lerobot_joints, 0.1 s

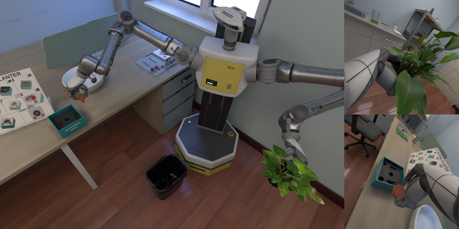R joints 30 114 -48 107 68 -55 67, 493 -719 907, -10 -10 -99, 73 -68 -1, 26, tips 14 20 134, 16 75 135, 7 49 67, -11 46 60. L joints 100 94 -98 133 -152 61 -10, 619 334 982, 78 -45 -43, -50 -87 0, 71, tips 12 -9 134, 25 -99 137, 8 -92 135, -11 -47 60. Torso joints 556. Base. Camera 1065 53 1681, -62 -23 -75, -36 93 1
{"right_j1.pos": 30.1, "right_j2.pos": 113.9, "right_j3.pos": -48.2, "right_j4.pos": 107.5, "right_j5.pos": 68.2, "right_j6.pos": -55.1, "right_j7.pos": 67.1, "right_grip.pos": 25, "right_thumb_x.pos": 13.6, "right_thumb_y.pos": 20.2, "right_thumb_z.pos": 134.0, "right_index_x.pos": 15.7, "right_index_y.pos": 75.4, "right_index_z.pos": 135.3, "right_middle_x.pos": 6.9, "right_middle_y.pos": 48.9, "right_middle_z.pos": 67.4, "right_ring_x.pos": -10.8, "right_ring_y.pos": 46.2, "right_ring_z.pos": 60.1, "left_j1.pos": 100.4, "left_j2.pos": 94.1, "left_j3.pos": -98.2, "left_j4.pos": 132.6, "left_j5.pos": -151.6, "left_j6.pos": 61.3, "left_j7.pos": -10.4, "left_grip.pos": 69, "left_thumb_x.pos": 11.7, "left_thumb_y.pos": -8.7, "left_thumb_z.pos": 134.0, "left_index_x.pos": 24.9, "left_index_y.pos": -99.4, "left_index_z.pos": 137.4, "left_middle_x.pos": 7.7, "left_middle_y.pos": -92.5, "left_middle_z.pos": 135.4, "left_ring_x.pos": -10.7, "left_ring_y.pos": -47.0, "left_ring_z.pos": 60.2, "t1.pos": 555.7, "forward.pos": 0.0, "left.pos": 0.0, "turn_left.pos": 0.0}

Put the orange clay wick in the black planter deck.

{"right_j1.pos": 32.2, "right_j2.pos": 104.1, "right_j3.pos": -45.8, "right_j4.pos": 97.9, "right_j5.pos": 64.8, "right_j6.pos": -59.6, "right_j7.pos": 62.5, "right_grip.pos": 10, "right_thumb_x.pos": 12.6, "right_thumb_y.pos": 35.2, "right_thumb_z.pos": 130.9, "right_index_x.pos": 18.3, "right_index_y.pos": 61.3, "right_index_z.pos": 131.6, "right_middle_x.pos": 6.9, "right_middle_y.pos": 48.1, "right_middle_z.pos": 68.0, "right_ring_x.pos": -10.8, "right_ring_y.pos": 45.4, "right_ring_z.pos": 60.7, "left_j1.pos": 100.4, "left_j2.pos": 94.2, "left_j3.pos": -98.2, "left_j4.pos": 132.7, "left_j5.pos": -151.6, "left_j6.pos": 61.3, "left_j7.pos": -10.4, "left_grip.pos": 54, "left_thumb_x.pos": 8.7, "left_thumb_y.pos": -24.7, "left_thumb_z.pos": 133.0, "left_index_x.pos": 24.9, "left_index_y.pos": -99.6, "left_index_z.pos": 137.4, "left_middle_x.pos": 8.0, "left_middle_y.pos": -78.4, "left_middle_z.pos": 132.3, "left_ring_x.pos": -10.7, "left_ring_y.pos": -47.0, "left_ring_z.pos": 60.2, "t1.pos": 555.8, "forward.pos": 0.2, "left.pos": -0.2, "turn_left.pos": 0.0}
